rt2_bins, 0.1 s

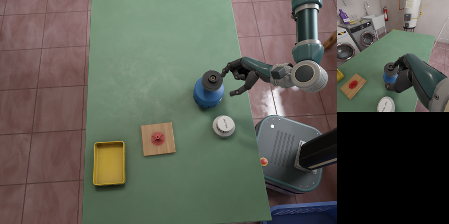R 486 139 180, 50 42 -76, 64 -77 0, 33, tips 15 15 124, 15 81 125, 6 44 74, -10 40 66, -22 39 60. Base. Camera 530 547 915, 12 -33 -94, -94 -35 0

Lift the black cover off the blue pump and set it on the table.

0 133 119 128 129 128 124 175 128 129 128 128 128 128 128 128 128 128 128 128 128 128 128 128 128 128
